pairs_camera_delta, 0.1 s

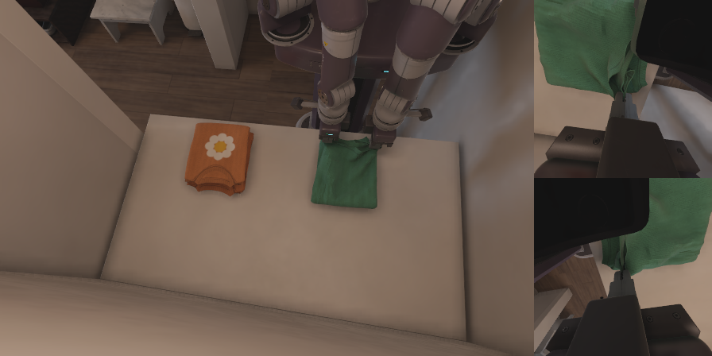R 168 -114 911, 9 35 93, -15 93 -33, 3. L 295 -96 894, 9 35 93, 14 -93 34, 4. Base. Camera 916, -9 -34 -94

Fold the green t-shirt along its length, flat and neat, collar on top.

R: position x=+2 y=-1 z=+10 rotation rx=+0.0 ry=+0.1 rz=+0.0 grip=+1 | L: position x=+2 y=-1 z=+9 rotation rx=+0.1 ry=+0.0 rz=+0.1 grip=+1 | base forward=+0 left=+0 turn_left=+0.0
